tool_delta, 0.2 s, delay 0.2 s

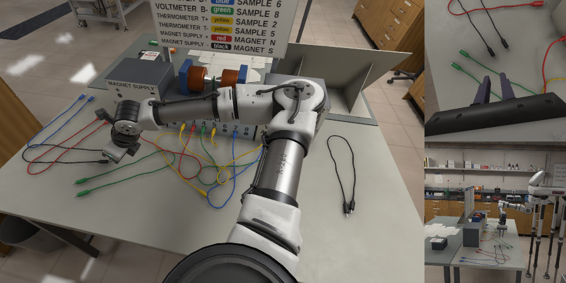R -294 521 400, -46 87 17, 34 -1 94, 22. Base. Head 12 49. Camera 599, 0 75 66, 100 0 0

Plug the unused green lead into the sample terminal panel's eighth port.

R530425527531500445500 B500500500 E501499
